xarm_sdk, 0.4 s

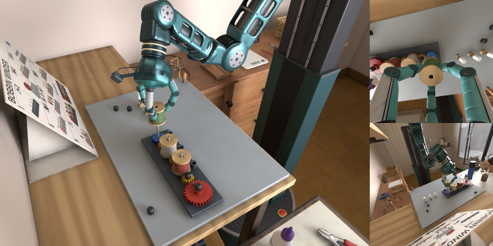R 526 22 1073, 0 0 -100, -66 -75 0, 39, tips 0 -28 151, 24 14 152, -24 14 152. Base. Camera 761 565 1537, -39 -64 -66, -86 51 1
arm.set_servo_cartesian([525.5, 22.0, 1073.4, 179.7, 0.0, -41.0])
arm.set_gripper_position(224)
arm.move_thumb(0.0, -28.0, 151.5)
arm.move_index(23.7, 13.7, 151.8)
arm.move_middle(-24.2, 14.0, 151.6)
base.move(0.0, 0.0, 0.0)

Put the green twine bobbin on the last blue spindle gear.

arm.set_servo_cartesian([524.8, 22.3, 1068.2, 179.3, -0.3, -41.0])
arm.set_gripper_position(140)
arm.move_thumb(0.0, -21.5, 149.1)
arm.move_index(13.9, 8.4, 148.3)
arm.move_middle(-15.4, 8.7, 148.0)
base.move(-0.1, 0.0, 0.0)
